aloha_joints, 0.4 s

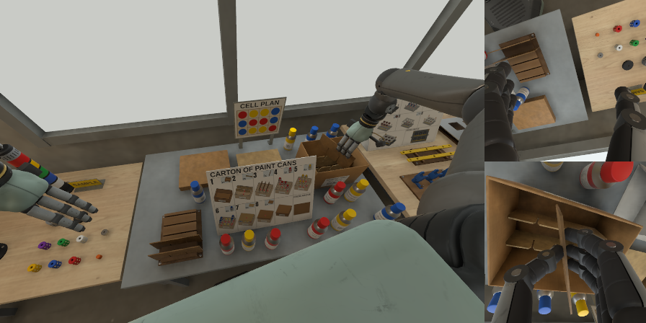R joints 101 69 -128 62 -70 23 -18, 459 -622 204, -4 14 -99, -21 97 14, 0, tips 0 -10 144, 23 6 147, 0 7 146, -23 7 146. L joints 135 60 -130 121 -80 18 24, 440 339 375, -1 0 -100, 50 86 -1, 126, tips 0 76 145, 23 -74 147, 0 -74 147, -23 -74 147. Torso joints 864. Base. Camera 125 -26 803, 57 -21 -79, -34 -94 0
[2.353, 1.047, -2.273, 2.105, -1.392, 0.320, 0.425, 1.00, 0.000, 0.076, 0.145, 0.023, -0.074, 0.147, 0.000, -0.074, 0.147, -0.023, -0.074, 0.147, 1.763, 1.206, -2.230, 1.091, -1.219, 0.408, -0.318, 0.00, 0.000, -0.010, 0.144, 0.023, 0.006, 0.147, 0.000, 0.007, 0.146, -0.023, 0.007, 0.146, 0.864, 0.000, 0.000, 0.000]

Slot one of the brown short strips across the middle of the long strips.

[2.353, 1.047, -2.273, 2.105, -1.393, 0.321, 0.425, 1.00, 0.000, 0.076, 0.145, 0.023, -0.074, 0.147, 0.000, -0.074, 0.147, -0.023, -0.074, 0.147, 1.732, 1.202, -2.223, 1.085, -1.190, 0.410, -0.309, 0.00, 0.000, -0.003, 0.141, 0.023, 0.002, 0.145, 0.000, 0.003, 0.145, -0.023, 0.002, 0.145, 0.864, 0.000, 0.000, 0.000]
